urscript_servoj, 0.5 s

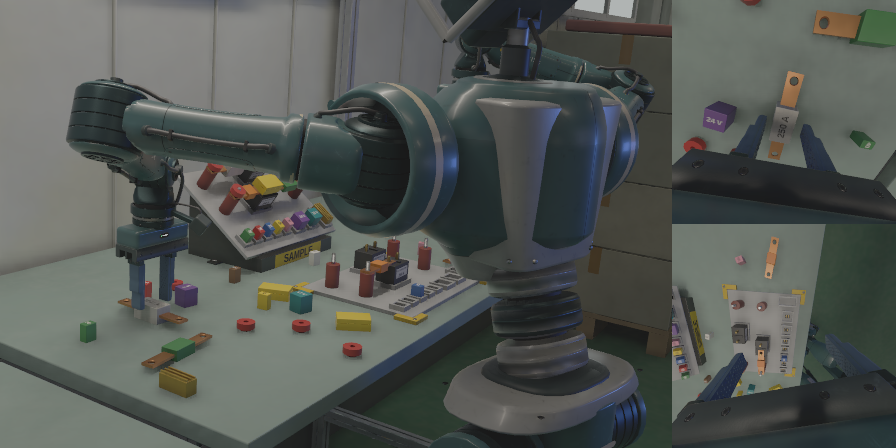R joints 120 73 -95 120 -70 106 -72, 348 -315 261, 0 0 -100, -85 -53 0, 110. L joints 99 49 -117 96 -86 69 -121, 480 265 38, 0 0 -100, -24 97 0, 48. Torso joints 371. Base. Camera -612 906 480, 71 -67 -24, -67 -74 7
servoj([2.1025, 1.2720, -1.6649, 2.0917, -1.2270, 1.8482, -1.2649]) # right
rq_move(0) # right
servoj([1.7232, 0.8502, -2.0381, 1.6742, -1.5054, 1.2124, -2.1153]) # left
rq_move(144) # left
set_torso([0.371])
set_base([0.000, 0.000, 0.0000])

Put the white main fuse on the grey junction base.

servoj([2.1014, 1.2726, -1.6656, 2.0927, -1.2281, 1.8469, -1.2648]) # right
servoj([1.6954, 0.8271, -2.0730, 1.6520, -1.5166, 1.1573, -2.1114]) # left
rq_move(236) # left
